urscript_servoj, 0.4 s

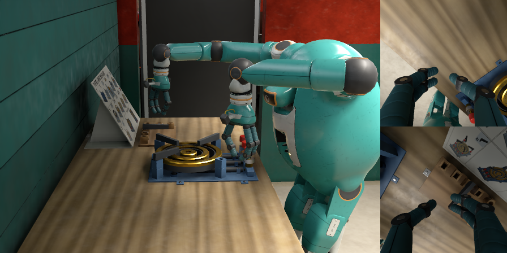R joints 75 68 -57 87 88 -92 95, 520 -332 130, 4 0 -100, 49 -87 2, 27, tips 0 -22 146, 12 21 146, -12 21 147. L joints 82 88 -67 115 -79 87 -11, 399 331 165, 0 0 -100, 56 -83 0, 21, tips 0 20 145, 12 -18 146, -12 -19 146. Torso joints 481. Base. Camera 815 1586 628, -20 -94 -28, -98 21 0
servoj([1.3085, 1.1917, -0.9962, 1.5118, 1.5311, -1.6036, 1.6539]) # right
rq_move(201) # right
set_thumb([0.000, -0.022, 0.146]) # right
set_index([0.012, 0.021, 0.146]) # right
set_middle([-0.012, 0.021, 0.147]) # right
servoj([1.4225, 1.5435, -1.1666, 2.0009, -1.3872, 1.5127, -0.1911]) # left
rq_move(212) # left
set_thumb([0.000, 0.020, 0.145]) # left
set_index([0.012, -0.018, 0.146]) # left
set_middle([-0.012, -0.019, 0.146]) # left
set_torso([0.481])
set_base([0.000, 0.000, 0.0000])

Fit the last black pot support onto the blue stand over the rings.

servoj([1.2842, 1.1431, -0.9915, 1.2826, 1.4683, -1.5678, 2.0713]) # right
set_thumb([0.000, -0.023, 0.146]) # right
set_index([0.012, 0.022, 0.146]) # right
set_middle([-0.012, 0.022, 0.147]) # right
servoj([1.4225, 1.5421, -1.1676, 1.9998, -1.3874, 1.5133, -0.1905]) # left
set_base([0.000, 0.000, -0.0002])
